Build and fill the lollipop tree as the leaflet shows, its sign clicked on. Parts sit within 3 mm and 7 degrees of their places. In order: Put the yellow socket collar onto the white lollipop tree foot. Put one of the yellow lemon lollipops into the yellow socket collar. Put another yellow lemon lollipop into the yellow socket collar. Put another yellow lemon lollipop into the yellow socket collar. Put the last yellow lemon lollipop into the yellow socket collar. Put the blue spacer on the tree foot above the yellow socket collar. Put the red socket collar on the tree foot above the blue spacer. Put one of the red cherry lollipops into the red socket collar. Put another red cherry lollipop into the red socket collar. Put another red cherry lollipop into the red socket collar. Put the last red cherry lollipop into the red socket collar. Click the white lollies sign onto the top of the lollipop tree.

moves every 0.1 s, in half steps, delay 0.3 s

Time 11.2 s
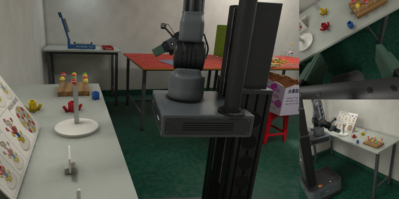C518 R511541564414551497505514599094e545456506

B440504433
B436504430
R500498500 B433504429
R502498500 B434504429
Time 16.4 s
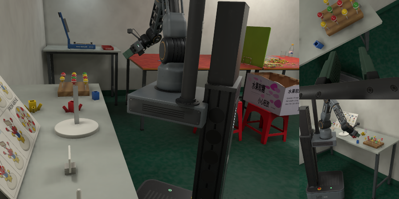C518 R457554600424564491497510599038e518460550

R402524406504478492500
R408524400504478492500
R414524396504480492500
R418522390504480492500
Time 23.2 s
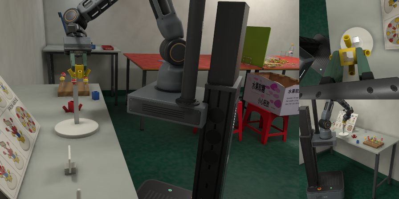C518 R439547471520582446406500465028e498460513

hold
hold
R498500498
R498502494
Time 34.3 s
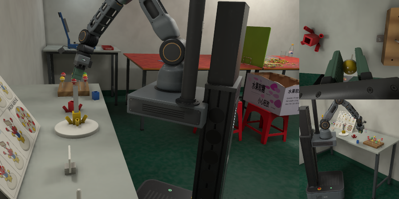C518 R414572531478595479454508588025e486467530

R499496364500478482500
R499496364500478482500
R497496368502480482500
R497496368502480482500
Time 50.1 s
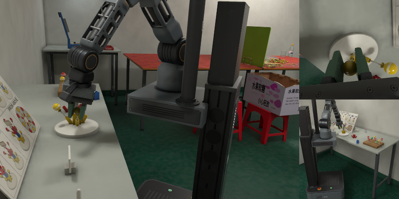C518 R442582444483598504401483496032e492473484

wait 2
R502488500
R504472500
R506448498
R506426500
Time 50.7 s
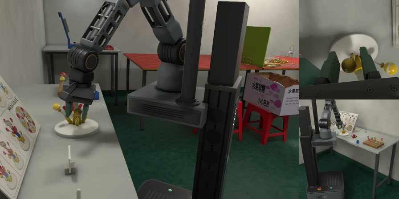C518 R442582444483598504401483496041e492472484

R498402504500502500500
R484390514498508498500
R451414539492520498500
R421452566488532498500
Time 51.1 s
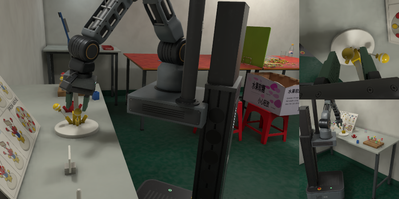C518 R443569444483598504401483496041e498466490

R406488584488538498500
R410506592486540498500
R418514602484540500500
R427516612484540502500
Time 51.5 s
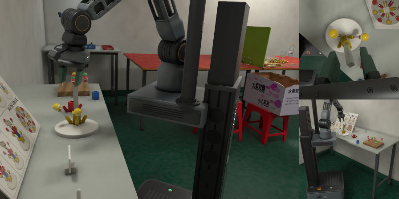C518 R428554456485599500403485518041e497464498

R439516617486540504500
R445518619486542506500
R449516621486540506500
R453516625486540506500
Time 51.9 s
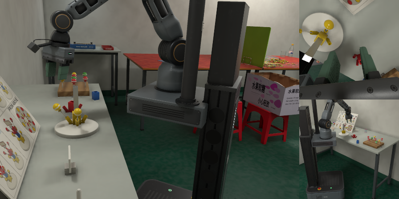C518 R412557479484598493412489547041e489465507

R457516625486540508500
R459516625488538510500
R461514627490538510500
R463516627490538510500
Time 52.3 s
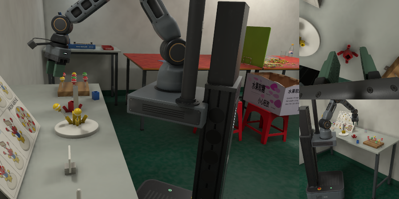C518 R402560506477597488431493572041e485467517

R463516627490536512500
R463514627490534514500
R463514627490534514500
R463516629492534514500
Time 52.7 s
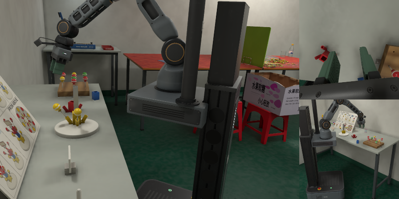C518 R395563530468594487450495587041e480470528

R463516627494532512500
R465514619494530512500
R470518599496524512500
R478524576498518510500
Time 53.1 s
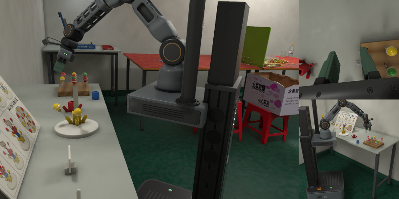C518 R387566558456589490474498596041e476477540

R487528540
R494526514
R498516500
hold
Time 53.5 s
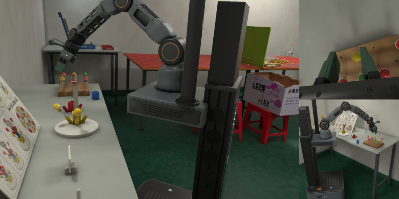C518 R382571577449586494490500599041e472485548

hold
hold
R498512500
R498524500
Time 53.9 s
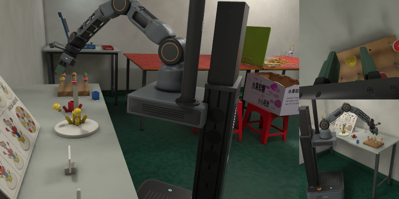C518 R381573578449586495489500599041e471486549

R496540498
R496548498
R498542498
R498528500
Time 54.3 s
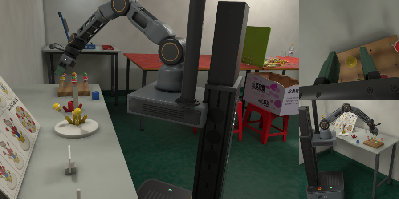C518 R381577578449586495489500599041e470488549

R500514500
hold
hold
hold
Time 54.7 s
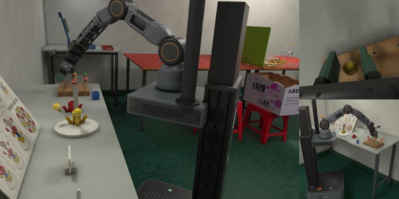C518 R380585577449586495489500599041e468492550

R500500500500502500482
hold
hold
hold
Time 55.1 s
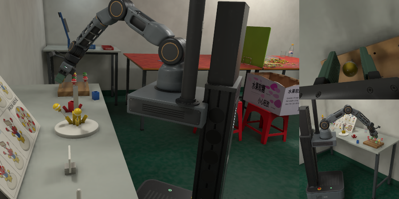C518 R380585577449586495490500599041e468492550

hold
hold
hold
hold
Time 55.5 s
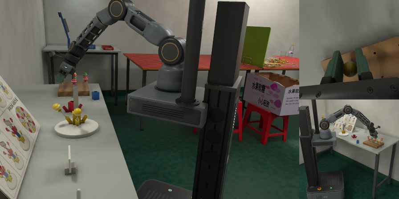C518 R380585577449586495490500600025e468492550

R500488500
R500472500
R500454498
R504444488498500500500
R519452456492502498500
R536468423486504496500
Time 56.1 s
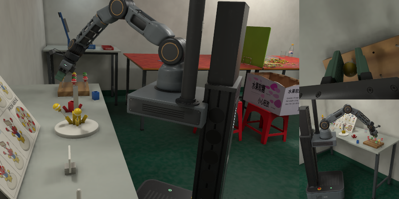C518 R380580577448586495490500600025e469489549

R548484395484504494500
R555490381482504494500
R559494373480504494500
R559494373478502494500
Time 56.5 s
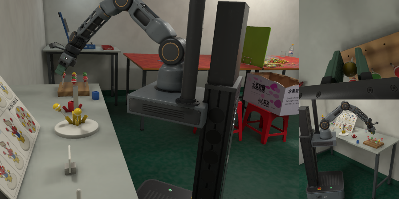C518 R387572563450586489492508599025e475479542

R557494375478500494500
R557492373478498494500
R559492373478496494500
R559494373478494494500
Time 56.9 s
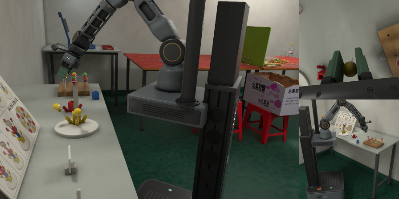C518 R401571533454586476495525597025e482470532

R557494375480494496500
R557492375480492496500
R557492377478492496500
R553496381480490496500
